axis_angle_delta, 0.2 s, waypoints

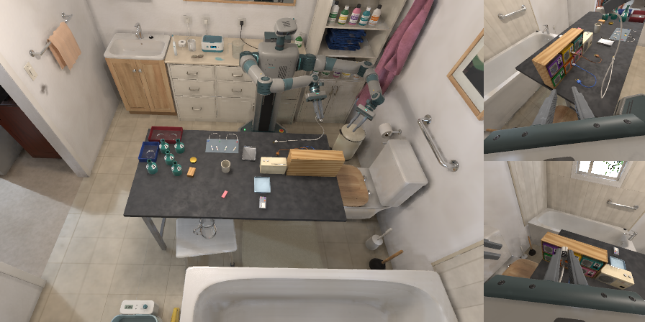R 611 258 356, 83 21 -51, 24 -97 0, 17. L 605 509 249, 49 -59 -64, -77 -64 0, 38. Base. Camera 1900 -315 1592, -59 3 -81, 0 100 4

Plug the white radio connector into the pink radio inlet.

right position: 2.3 -6.9 -8.3; rotation: -0.20 0.57 -0.80 3.1; gripper: 0.0
left position: 0.1 0.0 0.0; rotation: 0.22 -0.03 0.97 0.6
base: 0.0 0.1 0.0
